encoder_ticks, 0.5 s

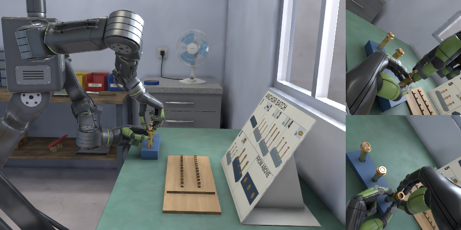R joints 101 44 -125 132 -143 62 -85, 400 -133 119, -2 -1 -100, 98 21 -3, 16, tips 15 31 125, 24 62 126, 6 62 125, -10 40 66, -22 39 60. L joints 23 -8 -91 79 120 100 0, 394 -127 80, 89 -43 -14, -44 -90 0, 12, tips 15 -31 124, 23 -58 125, 6 -59 125, -10 -43 56, -22 -42 51. Torso joints 437. Base. Camera 186 -1312 441, 24 94 -23, 97 -24 2
3196,2545,620,3546,418,2750,1079,16,15,31,125,24,62,126,6,62,125,-10,40,66,-22,39,60,2311,1960,1012,2945,3417,3190,2046,12,15,-31,124,23,-58,125,6,-59,125,-10,-43,56,-22,-42,51,437,0,0,2048

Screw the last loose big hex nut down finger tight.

3130,2443,702,3524,495,3011,1355,0,16,42,121,23,55,124,6,56,123,-10,40,65,-21,39,58,2311,1960,1012,2944,3419,3189,2046,0,16,-48,119,21,-46,121,5,-50,121,-10,-43,55,-21,-41,52,437,0,0,2048
